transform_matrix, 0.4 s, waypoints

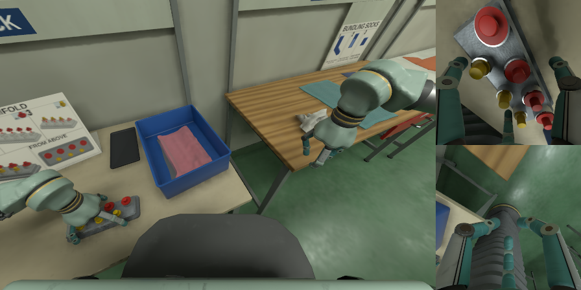R 395 -303 218, 0 1 -100, -85 -52 0, 35, tips 0 -25 147, 22 13 147, -22 13 146. L 266 407 28, 0 0 -100, 93 37 0, 142, tips 0 82 146, 71 -41 146, -71 -41 146. Base. Head 0 48. Camera 103 1 604, 67 0 -75, 0 -100 0
right matrix: 0.519 -0.855 0.001 0.395 -0.855 -0.519 0.006 -0.303 -0.004 -0.004 -1.000 0.218; gripper: 0.035; thumb: 0.000 -0.025 0.147; index: 0.022 0.013 0.147; middle: -0.022 0.013 0.146
left matrix: -0.371 0.929 0.002 0.266 0.929 0.371 0.004 0.407 0.003 0.003 -1.000 0.028; gripper: 0.142; thumb: 0.000 0.082 0.146; index: 0.071 -0.041 0.146; middle: -0.071 -0.041 0.146
base: 0.000 0.000 0.000
head: 0.001 0.838

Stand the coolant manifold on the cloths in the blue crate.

right matrix: 0.519 -0.855 0.002 0.395 -0.855 -0.519 0.006 -0.303 -0.004 -0.005 -1.000 0.218; middle: -0.022 0.013 0.147
left matrix: -0.371 0.929 0.004 0.266 0.929 0.371 0.004 0.407 0.002 0.006 -1.000 0.025; thumb: 0.000 0.076 0.146; index: 0.066 -0.038 0.146; middle: -0.067 -0.038 0.146
